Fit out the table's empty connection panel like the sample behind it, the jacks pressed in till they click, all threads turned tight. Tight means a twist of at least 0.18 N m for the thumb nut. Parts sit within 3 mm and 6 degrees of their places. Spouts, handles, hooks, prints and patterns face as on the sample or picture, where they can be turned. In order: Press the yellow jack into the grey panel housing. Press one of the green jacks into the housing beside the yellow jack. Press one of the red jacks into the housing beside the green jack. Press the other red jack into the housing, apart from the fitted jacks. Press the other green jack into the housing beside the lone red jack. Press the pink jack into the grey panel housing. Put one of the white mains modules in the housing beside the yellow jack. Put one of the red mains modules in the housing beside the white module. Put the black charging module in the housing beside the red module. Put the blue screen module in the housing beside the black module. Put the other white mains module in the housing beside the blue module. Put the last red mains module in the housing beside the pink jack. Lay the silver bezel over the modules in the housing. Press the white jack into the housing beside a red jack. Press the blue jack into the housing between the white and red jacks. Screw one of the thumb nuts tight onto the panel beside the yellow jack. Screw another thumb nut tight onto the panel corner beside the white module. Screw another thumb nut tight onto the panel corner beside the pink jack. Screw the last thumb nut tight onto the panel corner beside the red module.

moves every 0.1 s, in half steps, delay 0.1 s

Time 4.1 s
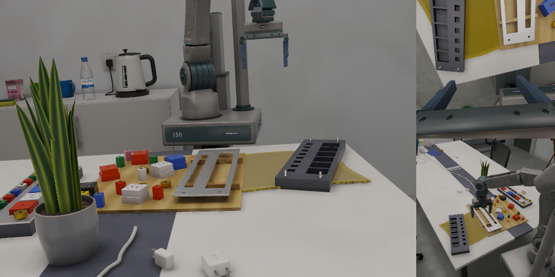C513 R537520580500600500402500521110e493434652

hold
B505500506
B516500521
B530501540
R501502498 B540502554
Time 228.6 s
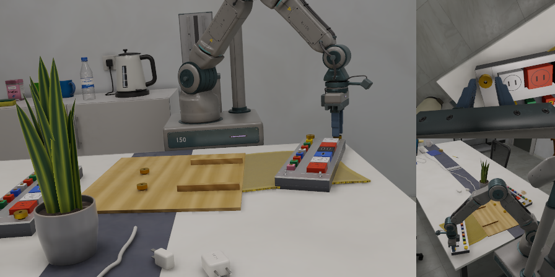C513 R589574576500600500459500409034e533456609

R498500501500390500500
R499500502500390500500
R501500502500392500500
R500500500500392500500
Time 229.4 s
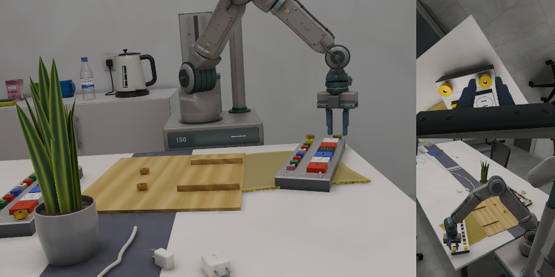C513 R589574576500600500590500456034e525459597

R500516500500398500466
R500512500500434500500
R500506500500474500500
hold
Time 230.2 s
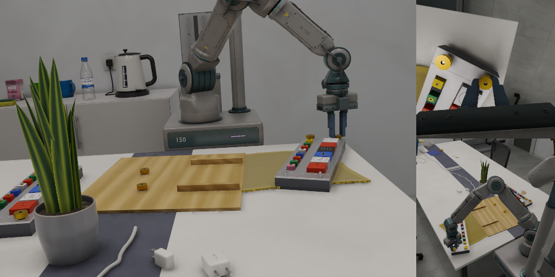C513 R589575577500600500599500513023e522462592

R500506500500612500500
R500506500500612500500
R500506500500614500500
R500506500500614500500
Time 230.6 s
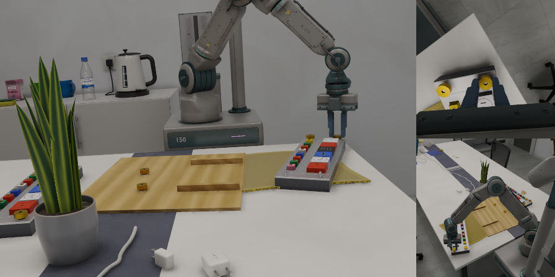C513 R589575576499600500582500443023e527459598

R500506500500614500500
R500506500500612500500e527494536
R500506500500614500500
R500506500500614500500
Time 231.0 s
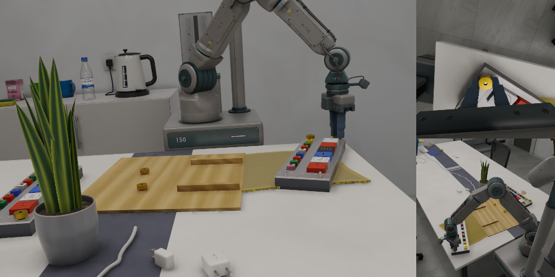C513 R589575576499600500519500402023e531457604

R500506500500614500500
R500506500499612498500
R500506500500612500500
R500506500500614500500
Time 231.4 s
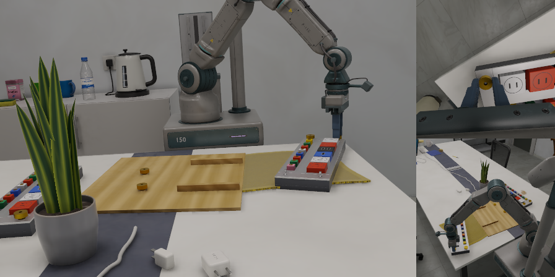C513 R589575576500600500445500417023e535457611

R500506500500616500500
R500506500500616500500
R500506500500616500500
R500506500500618500500
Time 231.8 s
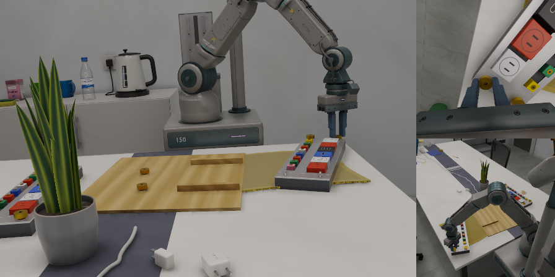C513 R589575576500600500403500476023e539457616

R500506500500620500500
R500506500500622500500
R500506500500624500500e532512541
R500506500500626500500
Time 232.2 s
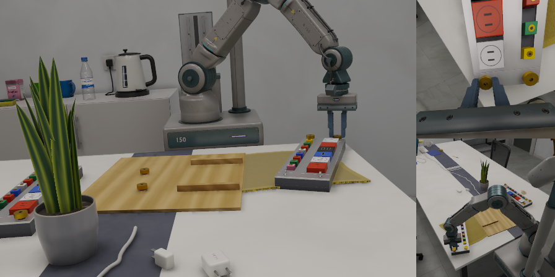C513 R589575576500600500412500548024e543458622

R500506500500620500510
R500506500500584500500
hold
hold
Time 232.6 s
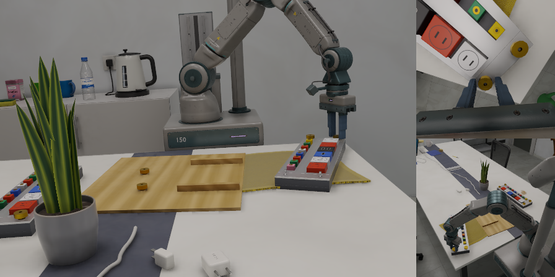C513 R589576576500600500464500593034e548460628

hold
hold
R499490498498464501500
R499482498500424500500
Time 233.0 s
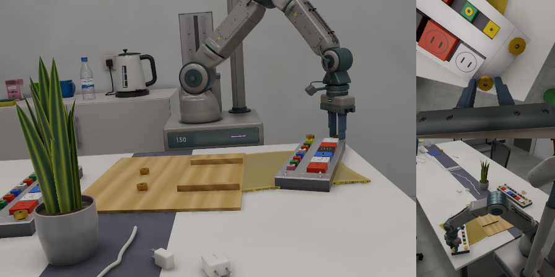C513 R589576576500600500468500595034e548460629

R499484498500402500500
R500496500500402500500
R501508502500402500500
R500516500500408500466
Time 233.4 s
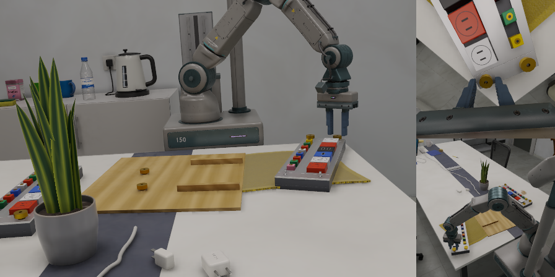C513 R589574576500600500420500561034e544457625

R499514498500440500500
R500506500500474500500
hold
R500506500500500500500
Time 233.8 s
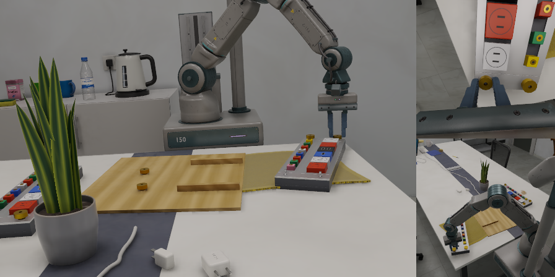C513 R589575576500600500403500523025e542457621

R500508500500520500500
R500508500500542500500
R501508502500544500500
hold
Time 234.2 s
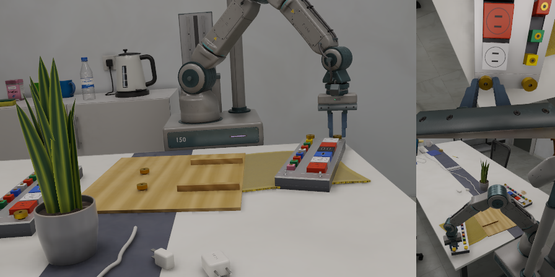C513 R589575576500600499405500531026e542457621

hold
hold
R501508502502556499500
R501508502502600499500
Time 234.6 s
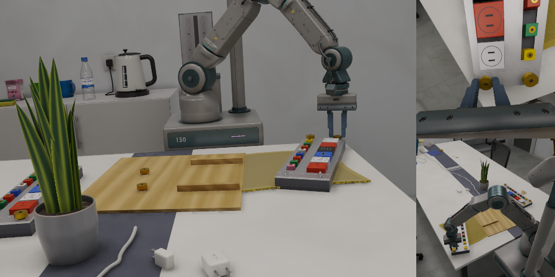C513 R589575576500600499408500538025e543457622

R501506502500624500500
R500506500500620500500
R500506500500588500500
hold
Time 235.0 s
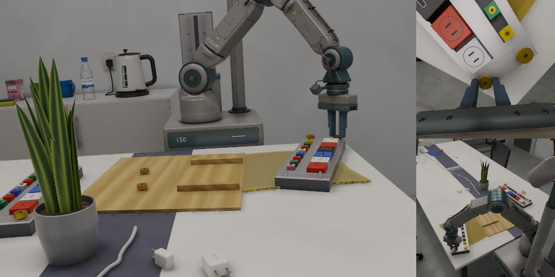C513 R589575576500600499451500587026e547459628

R498506501500518500500
hold
hold
R498506501500510500510
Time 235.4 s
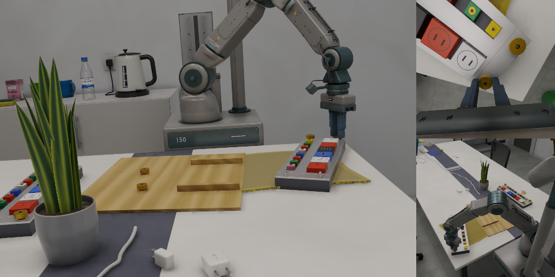C513 R589575576500600499465500594025e548459629

R498506499500508500509
hold
hold
hold
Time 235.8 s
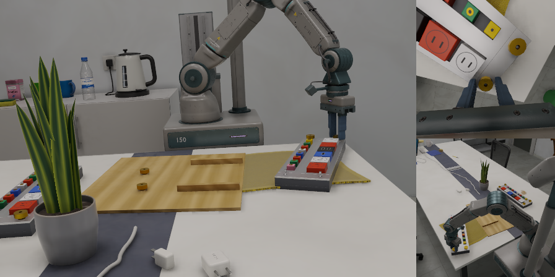C513 R589576576500600500468500595034e548460629

hold
hold
hold
R498476499500488500500
R490452495500474500506
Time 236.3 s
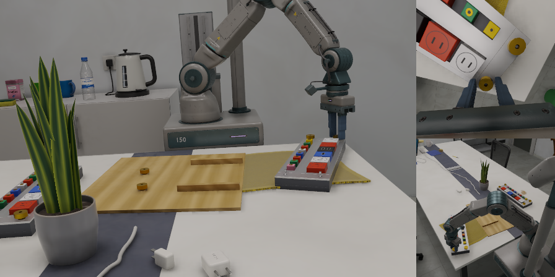C513 R589576576500600500468500595034e548460629

R459446481500462500500
R426460465500454500500
R403478453502448499500
R398490450502446499500
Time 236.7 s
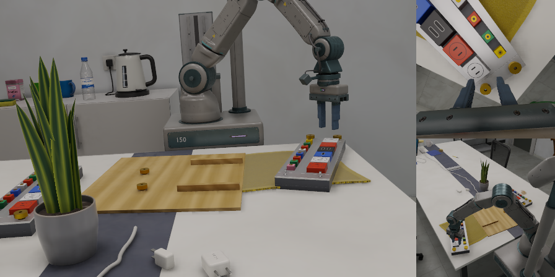C513 R579567571500600499443501582040e540453627

R396498449500448500500e451480466
R396500449500448500500
R394500449500448500500
R393500447500446500500
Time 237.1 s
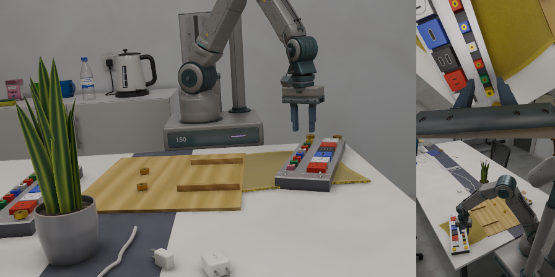C513 R558566561500600500417500556040e529448620

R394500449500446500500
R396500451499446502500
R396500449499448502500
R396500449500448500500
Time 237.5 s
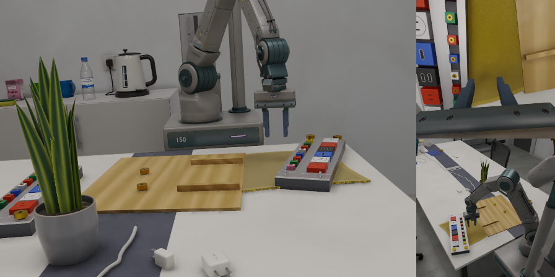C513 R537566551500600500402500521040e518446612

R393500447500448500500
R394500449500446500500
R396500451500446500500
R396500449500448500500
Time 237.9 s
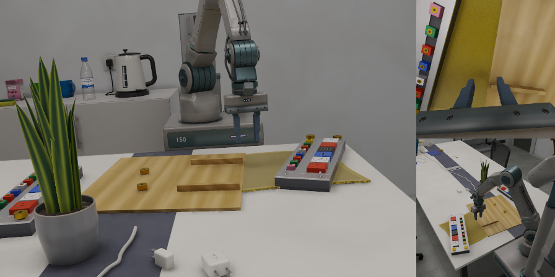C513 R515566540500600500401500484040e507447604

R394500449500448500500
R396500449498446501500
R394500449499446502500
R396500449501448502500
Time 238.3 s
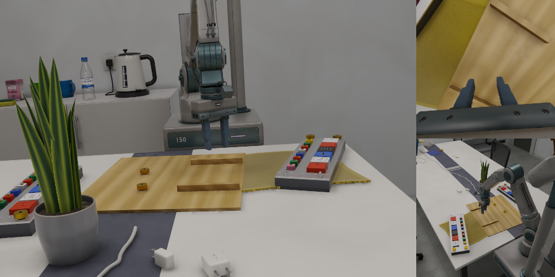C513 R494566530500600500414500449040e495449597

R396500449500448500500
R396504449500448500500
R394508449498446501500e444532464
R398514450498448501500
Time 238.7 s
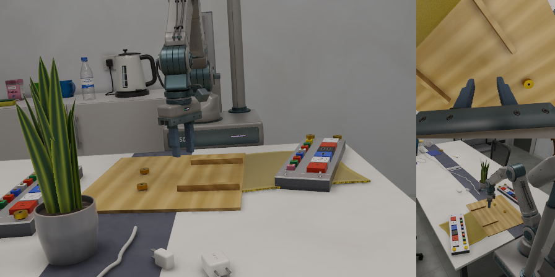C513 R473566519500600501438500422040e483454589

R403522453500450500500
R413526458500452500500
R432524465500462500500
R452518476498474501500
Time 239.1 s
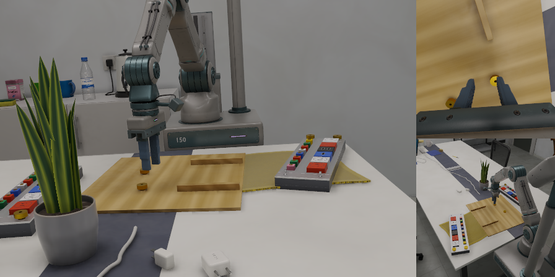C513 R454571510500600501469501405040e471462581

R476510488498486501500
hold
hold
hold
